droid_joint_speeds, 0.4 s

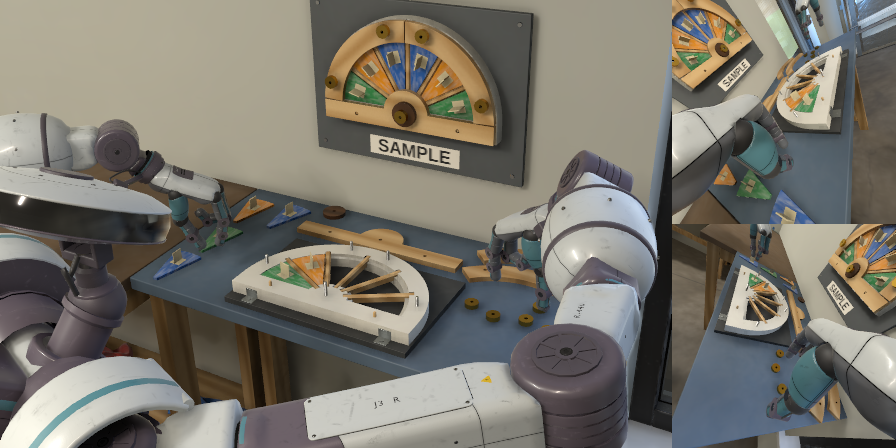R joints 137 36 -95 77 126 -68 -51, 845 -90 950, 0 1 -100, 5 100 1, 60, tips 21 3 154, 21 113 155, 9 54 93. L joints 97 105 -59 127 103 -43 -9, 562 447 917, 13 -6 -99, -86 50 -14, 5, tips 21 -40 153, 24 -76 155, 9 -55 93. Torso joints 267. Camera -110 -924 1755, 51 72 -48, 80 -60 -5

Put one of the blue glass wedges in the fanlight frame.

[0.00, 0.00, 0.00, 0.00, 0.00, 0.00, 0.00, 0.50, 0.000, 0.000, 0.000, 0.000, 0.000, 0.000, 0.000, 0.000, 0.000, 0.27, 0.01, -0.29, -0.45, 0.87, -0.59, -1.53, 0.96, 0.000, 0.000, 0.000, 0.000, 0.000, 0.000, 0.000, 0.000, 0.000, 0.001]
